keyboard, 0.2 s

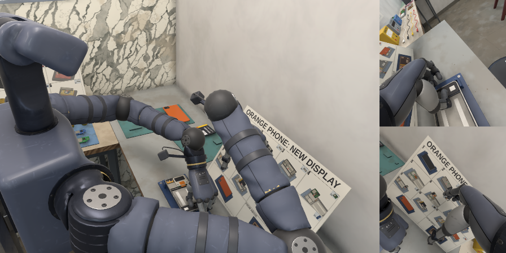R 146 511 648, 0 100 0, 78 0 63, 96, tips 15 -12 123, 21 106 124, 4 106 125, -13 107 122, -28 104 102. L 30 722 642, -12 99 -5, -43 0 90, 14, tips 17 -26 105, 17 -68 108, 6 -43 74, -9 -41 66, -21 -39 59. Base. Camera 749, 1 54 84, 100 -2 0

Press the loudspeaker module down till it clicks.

L> a1 r23 w7 z22 thumb -2 20 7 index -2 -17 10
